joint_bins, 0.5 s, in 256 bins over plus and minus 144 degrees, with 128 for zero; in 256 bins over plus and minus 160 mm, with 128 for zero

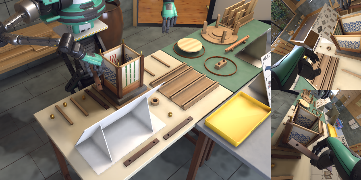R joints 75 73 -74 114 104 -59 -33, 426 -196 248, 0 1 -100, 36 93 1, 17, tips 15 26 125, 24 58 126, 6 58 126, -10 42 56, -22 42 51. L joints 76 82 -64 120 95 -63 -3, 435 254 322, 0 0 -100, -76 65 0, 24, tips 15 -27 124, 24 -66 126, 6 -66 125, -10 -41 66, -22 -39 60. Torso joints 324. Base. Camera 1241 -667 980, -55 49 -67, 66 75 1

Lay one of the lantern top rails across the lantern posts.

134 118 129 130 132 121 127 6 129 128 128 128 128 128 128 127 127 128 128 128 128 128 128 128 128 128 128 128 128 128 61 128 128 128 128 128 128 128 128 128 128 128 128 128 128 128 129 128 128 128
